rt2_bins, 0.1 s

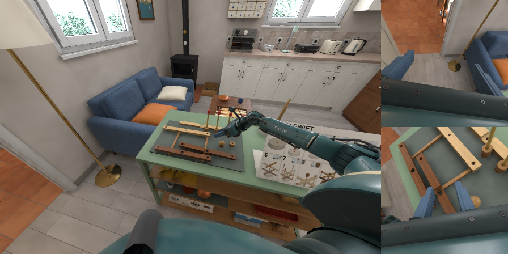R 563 -305 146, 47 53 -71, 64 -76 -14, 40. L 280 443 555, 64 59 -50, 68 -73 0, 110. Base. Head -16 40. Camera 111 -23 622, 74 -21 -64, -27 -96 0

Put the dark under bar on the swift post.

0 124 133 121 126 122 141 162 128 128 128 128 128 128 0 128 128 128 128 128
